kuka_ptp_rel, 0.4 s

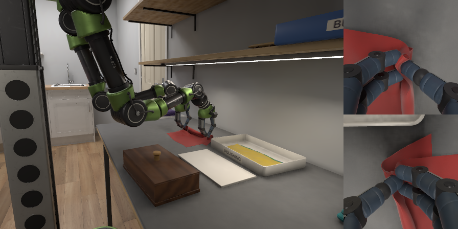R joints -16 15 90 -13 -61 -162, 631 -93 842, 10 0 -99, -99 1 -10, 0, tips 0 -7 146, 12 3 146, -12 3 148. L joints -16 11 96 -13 -62 -163, 605 100 843, 10 0 -99, 99 0 10, 0, tips 0 9 145, 12 -8 147, -12 -3 146. Torso joints 617. Base. Camera 7 -920 1147, 45 87 -20, 89 -45 1

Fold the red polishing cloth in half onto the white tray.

R: PTP_REL {A1 0.28, A2 0.76, A3 -1.18, A4 0.48, A5 -0.06, A6 -0.25}
R: GRIP(0.3)
L: PTP_REL {A1 0.11, A2 0.54, A3 -0.98, A4 0.07, A5 0.30, A6 -0.03}
